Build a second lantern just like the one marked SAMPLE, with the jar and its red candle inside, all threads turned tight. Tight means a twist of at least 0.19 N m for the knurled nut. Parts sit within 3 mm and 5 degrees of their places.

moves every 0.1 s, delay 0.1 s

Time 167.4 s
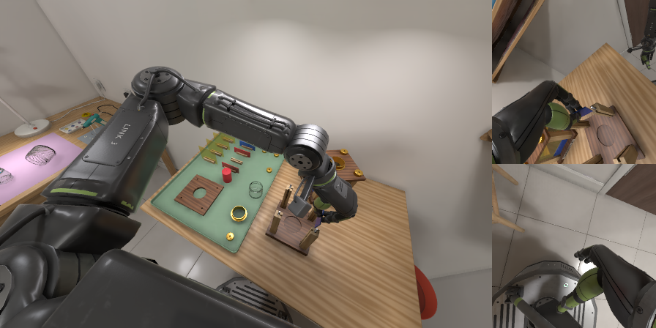C548 R571746184464576554550565443096t515488623i521606624m504606625r487607622l472604602e561619170 L554599293501599512409496541000t515461624i524449626m506447625r490458556l478458551e464539328 E519548

L505500498
hold
hold
L496500502
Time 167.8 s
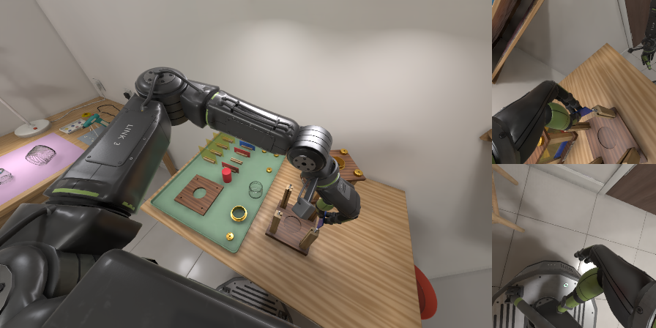C548 R571746184464576554550565443096t515488623i521606624m504606625r487607622l472604602e561619170 L555600292500599512409496541000t515461624i524449626m506447625r490458556l478458551e465540328 E519548

L493500503
hold
hold
L502500499
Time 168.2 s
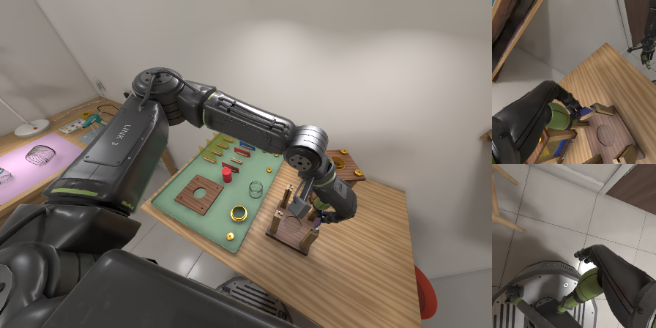C548 R571746184464576554550565443096t515488623i521606624m504606625r487607622l472604602e561619170 L554600293501599512409496541000t515461624i524449626m506447625r490458556l478458551e464540328 E519548

L505500498
L504500498
L500500500
L496500502t503485494i498508497r500499500
